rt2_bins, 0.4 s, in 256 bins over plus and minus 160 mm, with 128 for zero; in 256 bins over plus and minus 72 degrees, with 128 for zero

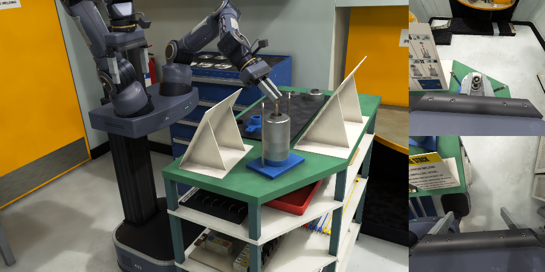R 343 -402 1217, 0 0 -100, 0 -100 0, 110. L 669 -119 1098, 73 -7 -68, -9 -100 0, 19. Base. Camera 1067 -1106 1453, -52 75 -42, 84 54 -7

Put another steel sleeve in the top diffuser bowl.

0 128 128 128 128 128 128 0 128 128 99 128 128 128 254 128 128 128
